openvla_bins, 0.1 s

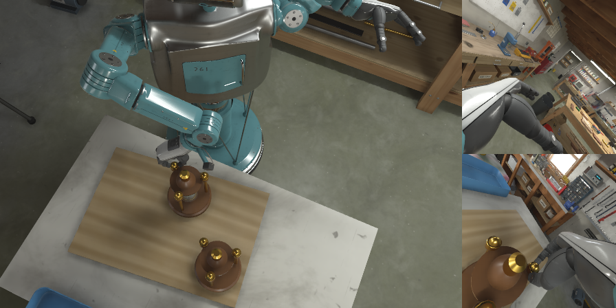R -164 30 1381, 0 41 91, -100 1 -1, 9, tips 13 28 124, 16 61 125, 7 44 64. L 406 -265 1154, 37 90 -24, -89 27 -38, 96, tips 15 12 123, 21 -106 124, 4 -106 125. Camera 1437, 0 -42 -91

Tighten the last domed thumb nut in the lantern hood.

128 128 128 128 140 153 0 128 128 128 128 128 128 128 129 127 128 128 128 128 128 128 255 128 128 128 128 128 128 128 128 128
